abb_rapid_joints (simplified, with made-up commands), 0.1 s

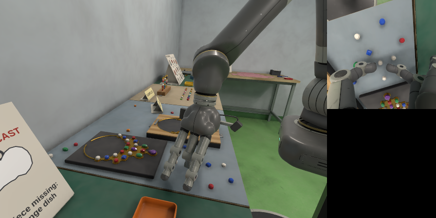R joints -47 15 -4 125 -3 43 -65, 367 316 819, 0 9 -100, -1 100 9, 23, tips 0 -24 158, 30 125 157, 0 22 160, -30 122 160. Torso joints 624. Base. Camera 217 746 1134, 50 -80 -33, -84 -54 5
MoveAbsJ [-46.8,15.5,-3.6,124.8,-3.2,42.5,-64.6], v10, fine, tool0;
g_MoveTo 22.8;
Set_thumb [0.0,-24.4,158.3];
Set_index [30.3,124.6,156.8];
Set_middle [0.0,21.7,160.3];
Set_ring [-30.3,121.8,159.6];
Set_torso [623.9];
Set_base [0.0,0.0,0.0];

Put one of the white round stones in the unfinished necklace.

MoveAbsJ [-47.1,16.7,-4.0,125.1,-2.0,40.8,-64.9], v80, fine, tool0;
g_MoveTo 15.2;
Set_thumb [0.0,-20.4,158.3];
Set_index [30.3,124.7,156.7];
Set_middle [0.0,16.7,160.3];
Set_ring [-30.3,125.1,156.5];
